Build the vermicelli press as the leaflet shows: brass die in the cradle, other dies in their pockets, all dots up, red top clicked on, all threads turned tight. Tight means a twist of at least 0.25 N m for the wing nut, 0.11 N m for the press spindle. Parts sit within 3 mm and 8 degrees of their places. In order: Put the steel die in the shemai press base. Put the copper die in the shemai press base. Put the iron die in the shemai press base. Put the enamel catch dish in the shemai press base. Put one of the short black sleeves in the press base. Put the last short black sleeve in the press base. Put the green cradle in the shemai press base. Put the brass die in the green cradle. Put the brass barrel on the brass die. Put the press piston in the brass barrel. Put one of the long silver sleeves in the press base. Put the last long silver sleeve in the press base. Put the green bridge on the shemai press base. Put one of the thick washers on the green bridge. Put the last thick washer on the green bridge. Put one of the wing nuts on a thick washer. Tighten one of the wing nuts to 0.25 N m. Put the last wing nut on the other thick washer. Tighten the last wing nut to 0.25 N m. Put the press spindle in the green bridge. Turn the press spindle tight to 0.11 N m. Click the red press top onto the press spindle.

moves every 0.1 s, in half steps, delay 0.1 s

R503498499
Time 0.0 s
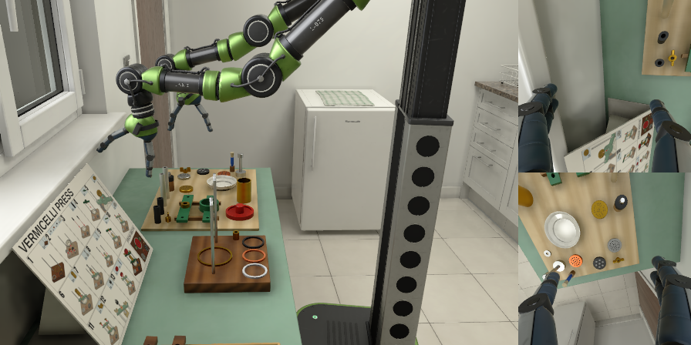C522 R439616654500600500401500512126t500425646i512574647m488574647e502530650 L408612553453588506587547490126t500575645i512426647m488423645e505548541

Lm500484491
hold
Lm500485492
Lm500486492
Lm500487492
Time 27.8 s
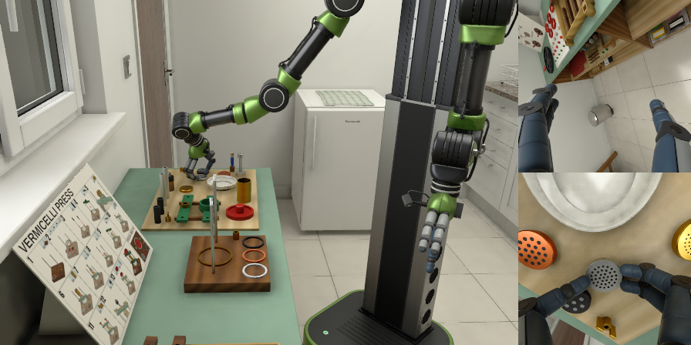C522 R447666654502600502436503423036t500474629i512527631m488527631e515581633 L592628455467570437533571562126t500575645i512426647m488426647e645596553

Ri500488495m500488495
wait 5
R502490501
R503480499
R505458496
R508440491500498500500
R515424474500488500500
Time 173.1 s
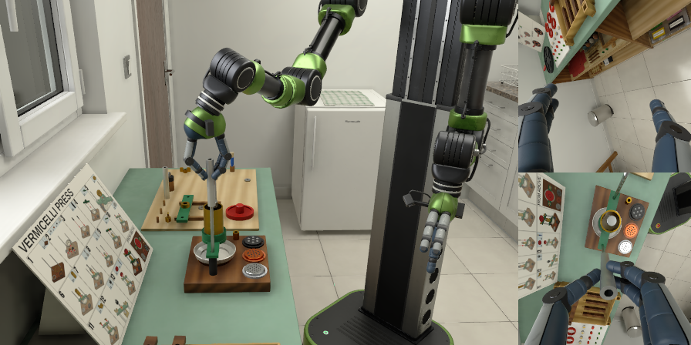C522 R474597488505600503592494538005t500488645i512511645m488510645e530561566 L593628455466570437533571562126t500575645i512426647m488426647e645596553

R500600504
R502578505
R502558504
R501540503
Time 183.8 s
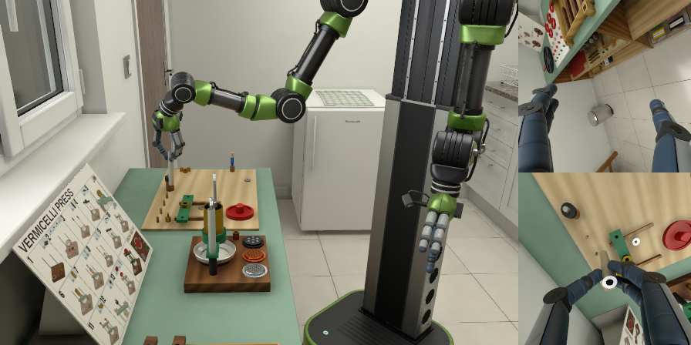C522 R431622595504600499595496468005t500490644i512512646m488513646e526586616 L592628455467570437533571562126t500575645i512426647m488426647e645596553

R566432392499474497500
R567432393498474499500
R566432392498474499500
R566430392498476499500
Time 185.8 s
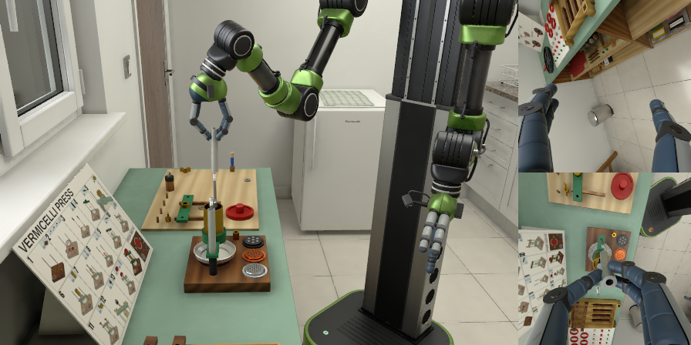C522 R473583523506600501597494524005t500490644i512512646m488512646e531575582 L592628455467570437533571562126t500575645i512426647m488426647e645596553

hold
R500500504
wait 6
R500500509
R497504517501500498500
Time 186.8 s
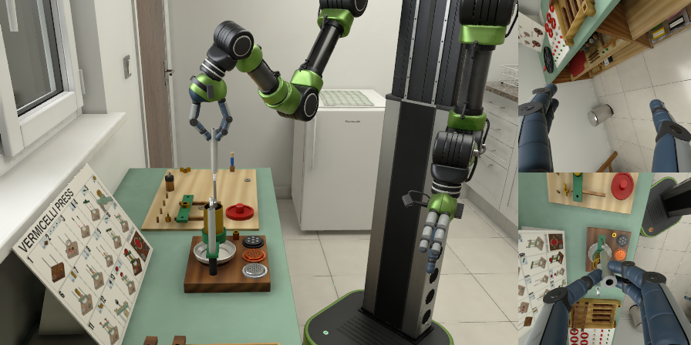C522 R472583523506600501597494524005t500490644i512512646m488512646e531575582 L592628455467570437533571562126t500575645i512426647m488426647e645596553

R497506521
R495506520
R498508515499500497500
R500510509
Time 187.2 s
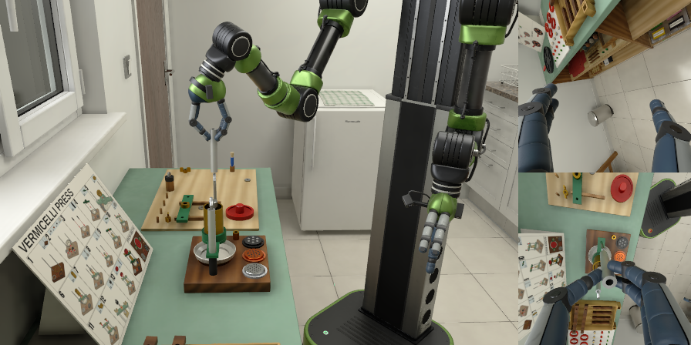C522 R472584526507600501597493524005t500490644i512512646m488512646e530576584 L592628455467570437533571562126t500575645i512426647m488426647e645596553

R500512504
R501512503t500512495i500486493
R502508501
hold
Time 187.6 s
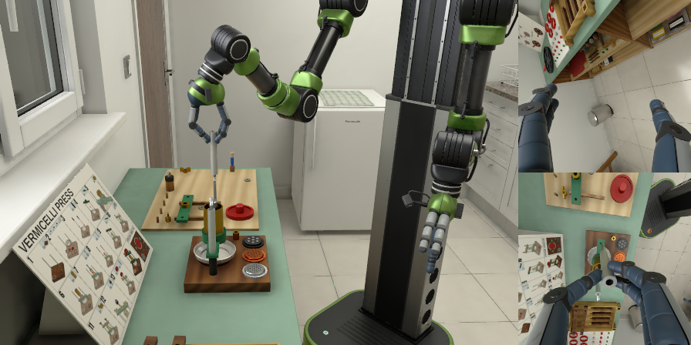C522 R472586526508600501597492524005t500490644i512512646m488512645e531577585 L592628455467570437533571562126t500575645i512426647m488426647e645596553

hold
hold
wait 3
R501508503
R502520504501500503500
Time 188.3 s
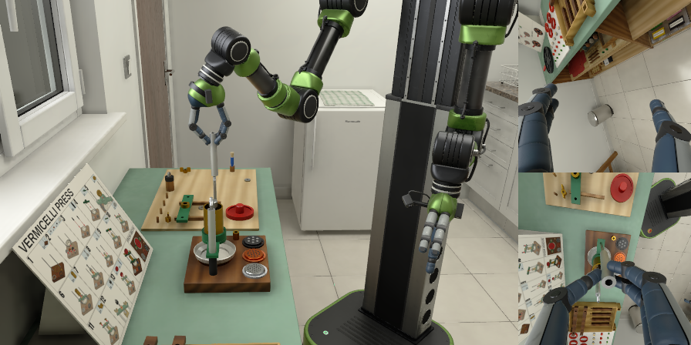C522 R472587526508600501597492524005t500490644i512512645m488512645e531577585 L592628455467570437533571562126t500575645i512426647m488426647e645596553

R502528504
R502534504
R502548504499500502500
R503566502
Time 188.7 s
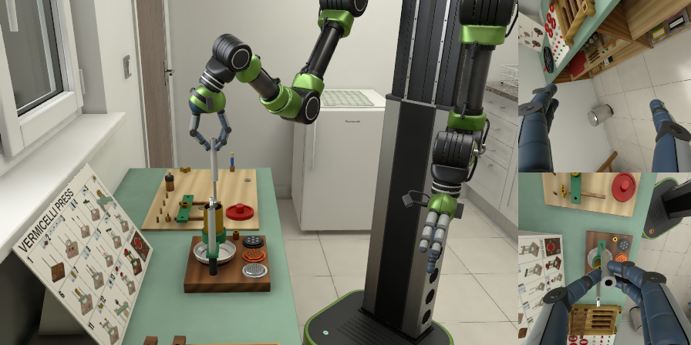C522 R472591526506600501597494524005t500489644i512511645m488512645e532579587 L593628455467570437533571562126t500575645i512426647m488426647e645596553

R502594504
R501610503t500514494i500489496m500488495
R499616502
R501612503
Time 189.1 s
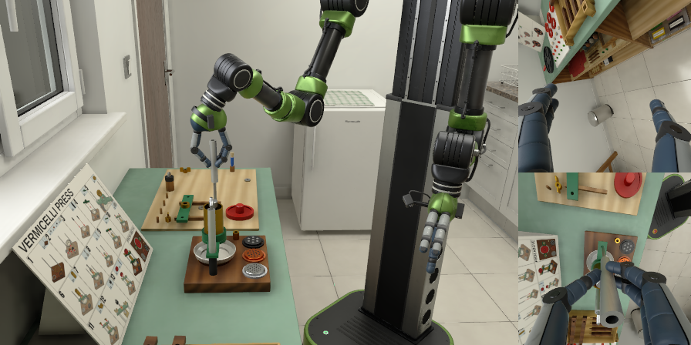C522 R472605526506600501597494524005t500489645i512510644m488511645e535582590 L593628455467570437533571562126t500575645i512426647m488426647e645596553

R501580503
R502556504
R501538503
R501530503
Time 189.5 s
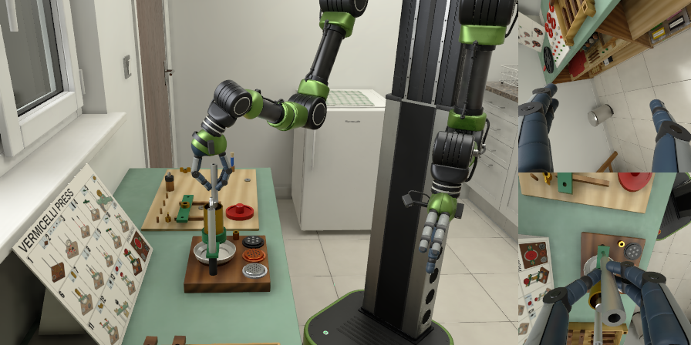C522 R472619526506600501597494524005t500489645i512510644m488511645e539585594 L593628455467570437533571562126t500575645i512426647m488426647e645596553

hold
hold
hold
hold
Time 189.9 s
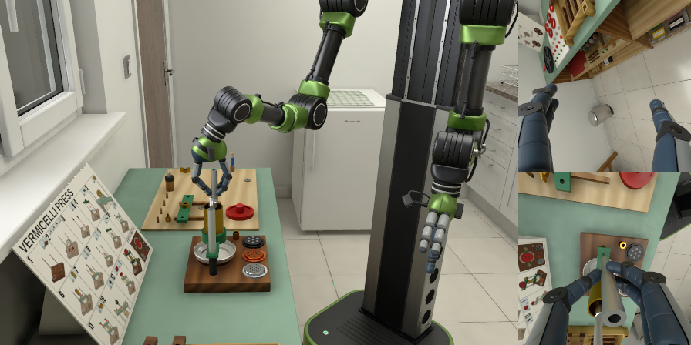C522 R472623526506600501597494524005t500489645i512510644m488511645e539586595 L592628455467570437533571562126t500575645i512426647m488426647e645596553

R501504503
R502510501
R502514501
R502514501
hold
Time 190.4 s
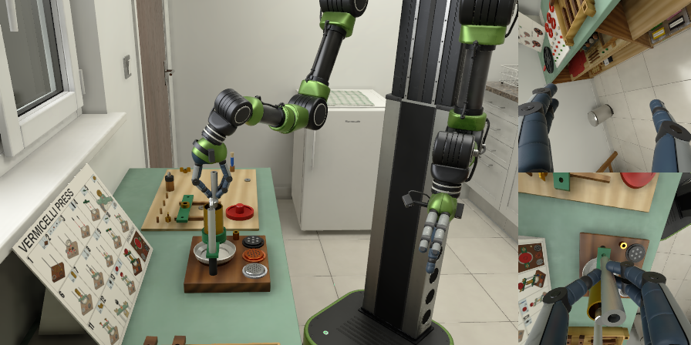C522 R472624526506600501597494524005t500489645i512510644m488511645e539586595 L592628455467570437533571562126t500575645i512426647m488426647e645596553

R501504503t500515493i500490496
hold
hold
hold
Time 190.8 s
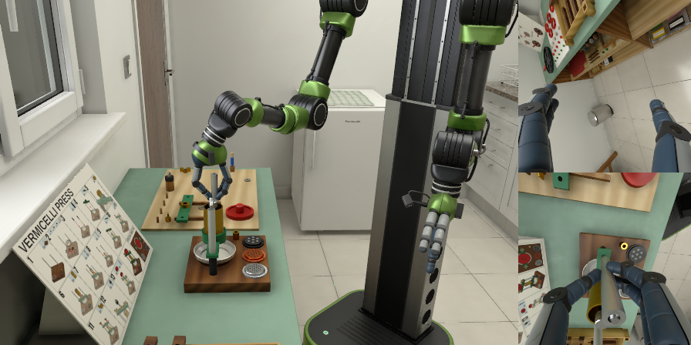C522 R472625526506600501597494524005t500489645i512511644m488511645e540586595 L592628455467570437533571562126t500575645i512426647m488426647e645596553

R501508503
R501518503
R501526503
R502526501
R502518501
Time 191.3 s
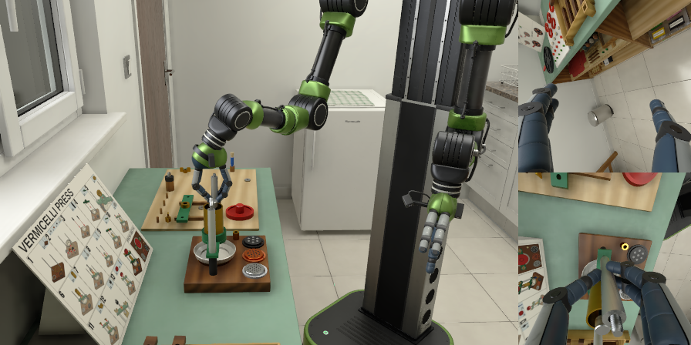C522 R472628526506600501597494524005t500489645i512511644m488511645e540586596 L592628455467570437533571562126t500575645i512426647m488426647e645596553

hold
hold
hold
R501498503
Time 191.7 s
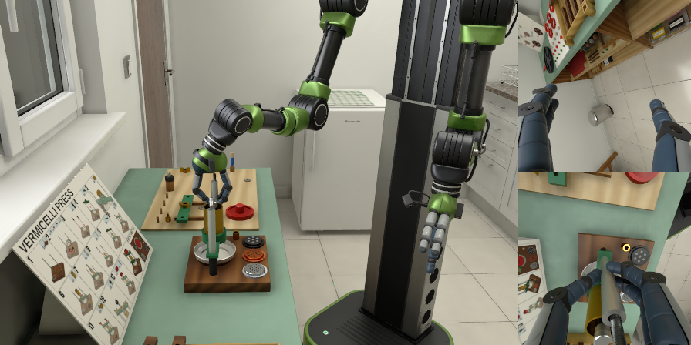C522 R472630526506600501597494524005t500489645i512511644m488511645e540586596 L592628455467570437533571562126t500575645i512426647m488426647e645596553

hold
R501504503
R501512503
R501522503
R501526503
R502522501
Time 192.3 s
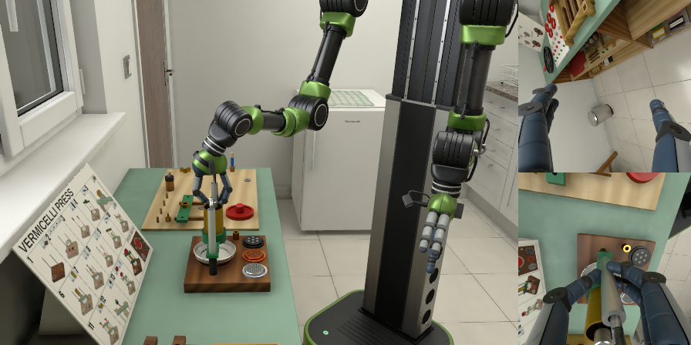C522 R472632526506600501597494524005t500489645i512511644m488511645e540586596 L592628455467570437533571562126t500575645i512426647m488426647e645596553

hold
hold
hold
hold
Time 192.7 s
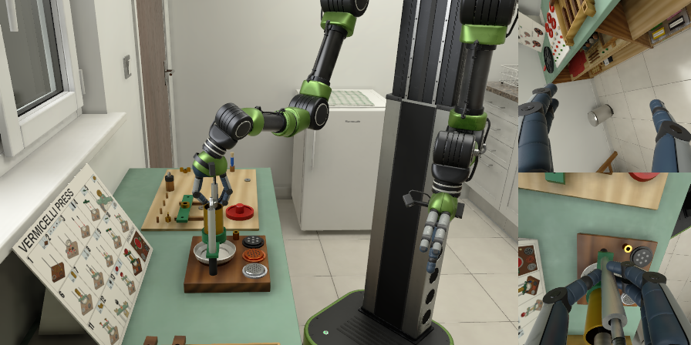C522 R472633526506600501597494524005t500490644i512511644m488512645e540586596 L593628455466570437533571562126t500575645i512426647m488426647e645596553

hold
R502512504t500510496i500492498m500490496
R502508504t500503499i500497499m500496499
R502494504t500499500i500501500m500501500
R502476504t500498500i500502500m500502500
R502450504t500497500i500503500m500503500
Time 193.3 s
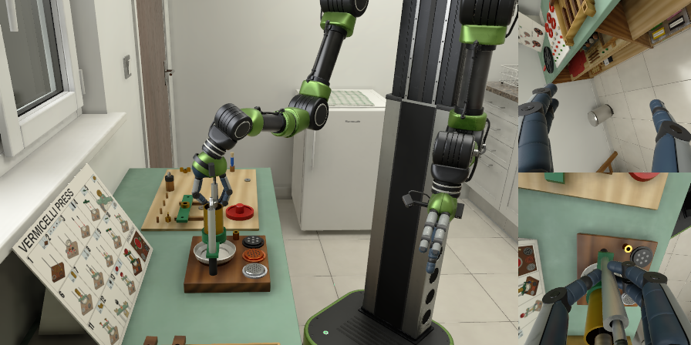C522 R472633526506600501597494524007t500489644i512513645m488513645e540586596 L593628455467570437533571562126t500575645i512426647m488426647e645596553

R502426504t500496500i500503500m500504500
R506420515t500485501i500514501m500514501
R506428533t500481501i500518501m500519501
R505456569500502500500t500484501m500514501
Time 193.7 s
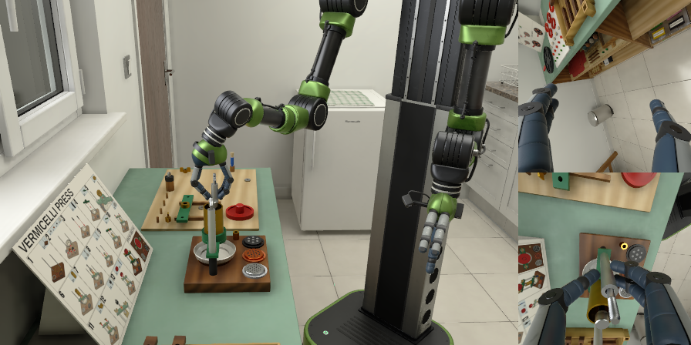C522 R472624527506600501597494524020t500482645i512518645m488519646e540586596 L592628455467570437533571562126t500575645i512426647m488426647e645596553

R497488599500506500500
R479520614502512501500t500496500
R460542615502520501500
R442556610501524503500i500501501
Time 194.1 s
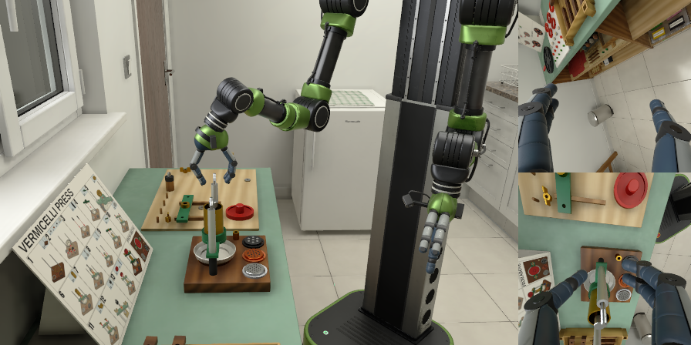C522 R471620541506600500598494521049t500466646i512533646m488533646e543590603 L592628455467570437533571562126t500575645i512426647m488426647e645596553

R436564604501526503500
R430568599501526503500
R430568596501526503500
R428570595501526503500
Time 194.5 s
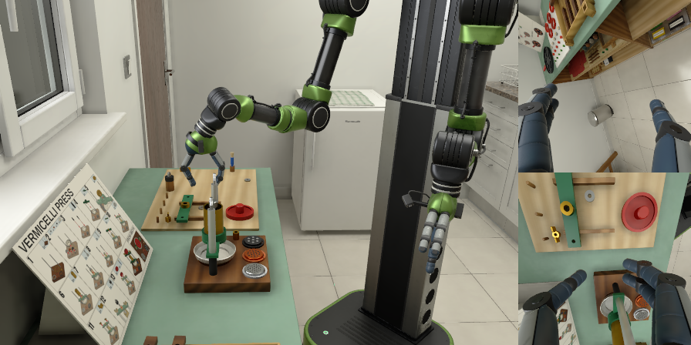C522 R461630559505600500600495507051t500465645i512534647m488533646e543592611 L592628455467570437533571562126t500575645i512426647m488426647e645596553

R431572594502526504500
R435574587502526504500
R442572578502524504500
R457562556501518503500
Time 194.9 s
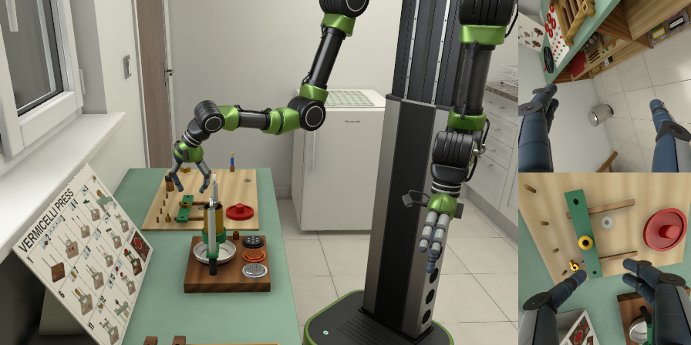C522 R449642574504600500600496491051t500465645i512534647m488533646e540591614 L592628455467570437533571562126t500575645i512426647m488426647e645596553

R473548535
R487530518
hold
hold
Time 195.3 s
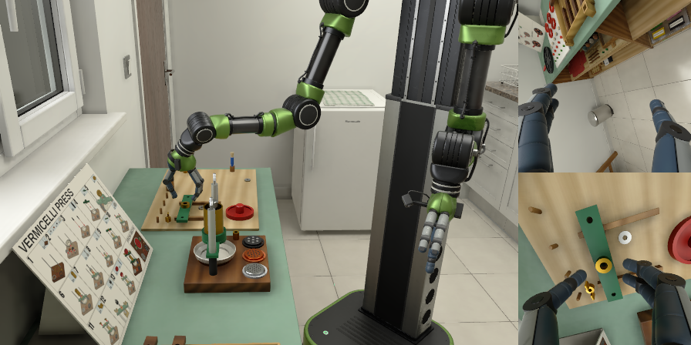C522 R443652582503600500599497484051t500465645i512534647m488533646e537590615 L592628455467570437533571562126t500575645i512426647m488426647e645596553

hold
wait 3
R501498498
hold
hold
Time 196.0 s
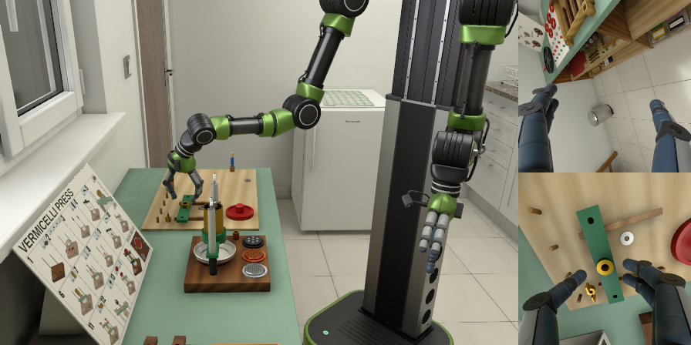C522 R443652582503600500599497483051t500465645i512534647m488533646e537590615 L592628455467570437533571562126t500575645i512426647m488426647e645596553

hold
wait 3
R502510501t500505500i500494500m500495500
R502522501499502502500
R502530501t500505500i500494500m500495500
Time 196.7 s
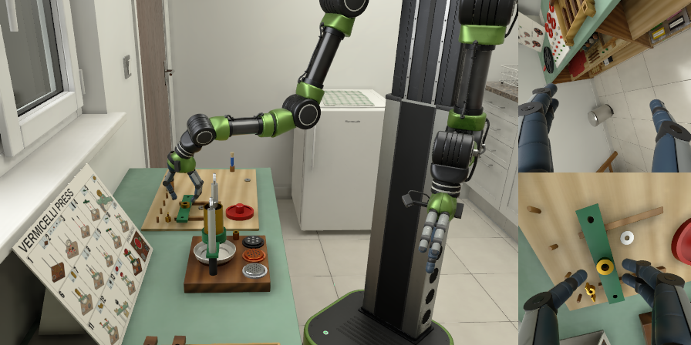C522 R443653582503600500599497483046t500468645i512531647m488531647e537590615 L592628455467570437533571562126t500575645i512426647m488426647e645596553

R503530502t500505500i500494500m500495500
R502520501t500505500i500494500m500495500
Rt500505500i500494500m500495500
R502502501t500505500i500494500m500495500
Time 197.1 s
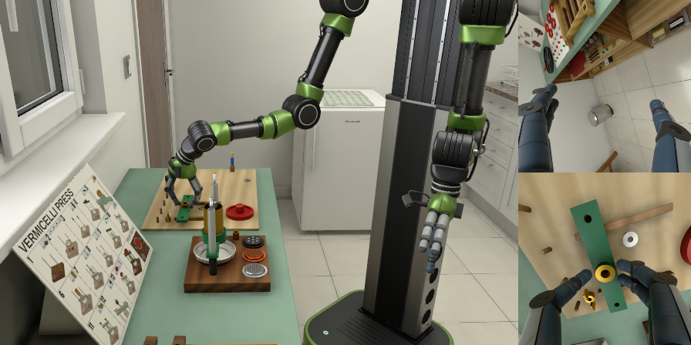C522 R443658582502600500598498483034t500474645i512524647m488525646e537590615 L592628455467570437533571562126t500575645i512426647m488426647e645596553

Rt500505500i500494500m500495500
Rt500505500i500494500m500495500
Rt500505500i500494499m500495500
Rt500505500i500494499m500495500
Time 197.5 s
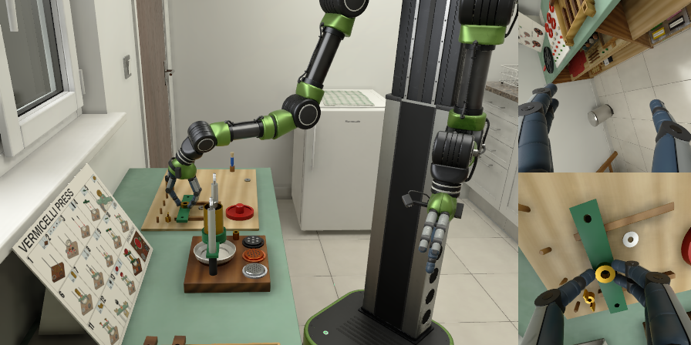C522 R443658582502600500598498483022t500479646i512518647m488519646e537590615 L592628455467570437533571562126t500575645i512426647m488426647e645596553

Rt500501500i500498499m500499500
Rt500506498i500494498m500496499
Rt500513495i500489496m500492497
Rt500517493i500486495m500488496
hold
Ri500486495m500487495
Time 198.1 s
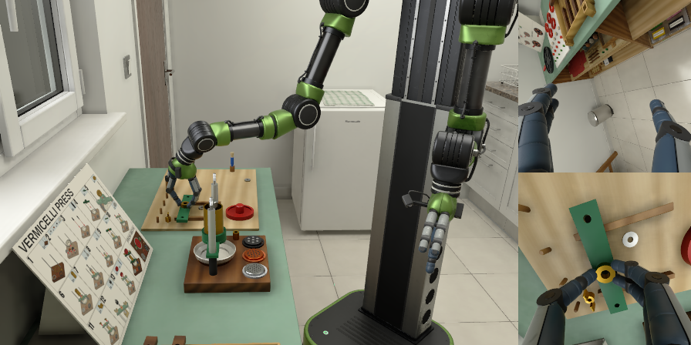C522 R443658582502600500598498483018t500482645i512516647m488518647e537590615 L592628455467570437533571562126t500575645i512426647m488426647e645596553

hold
hold
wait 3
R502490501
R501480498
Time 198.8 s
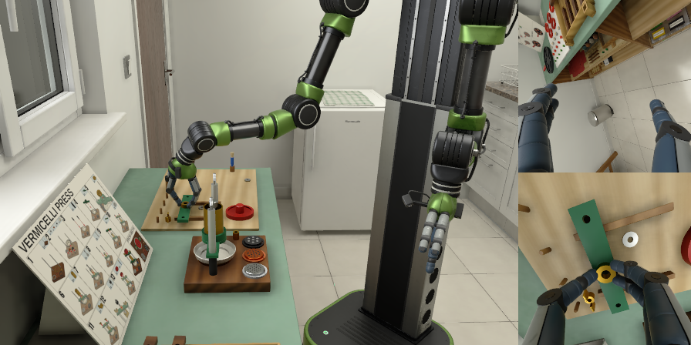C522 R443658582502600500598498483017t500482645i512516647m488517646e537590615 L592628455467570437533571562126t500575645i512426647m488426647e645596553

R503464486
R506448469
R510430441
R514418418
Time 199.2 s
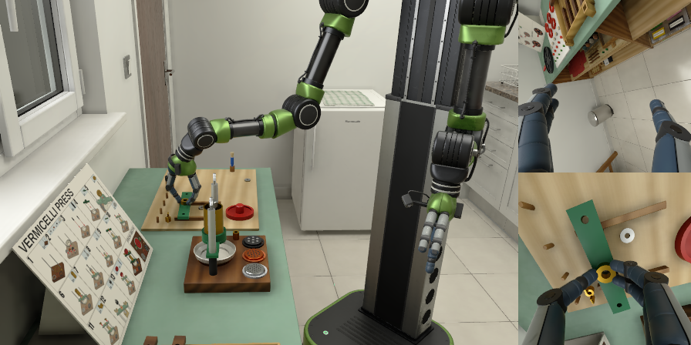C522 R443654580502600500598498483017t500482645i512516647m488517646e537590614 L592628455467570437533571562126t500575645i512426647m488426647e645596553

R518412400
R520414392
R517414388
R520418387
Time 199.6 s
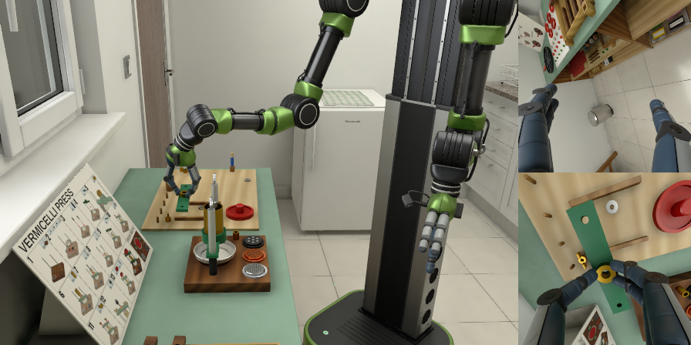C522 R445640564502600500598498483017t500482645i512516647m488517646e534588608 L592628455467570437533571562126t500575645i512426647m488426647e645596553

R520418387
R523420387500502500500
R526418386
R529418388
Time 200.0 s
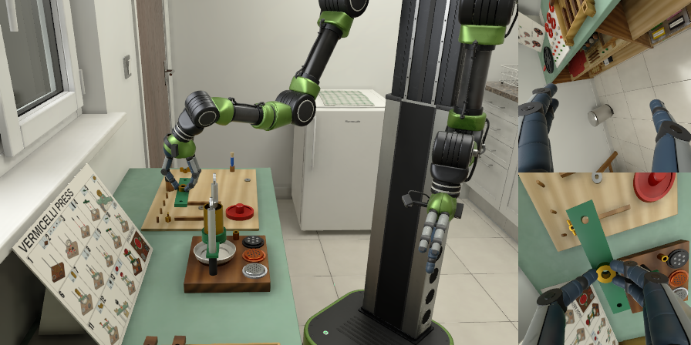C522 R448626545502600500598498482017t500482645i512516647m488517646e530583597 L592628455467570437533571562126t500575645i512426647m488426647e645596553

R536418392
R545418397
R560418403
R573420412
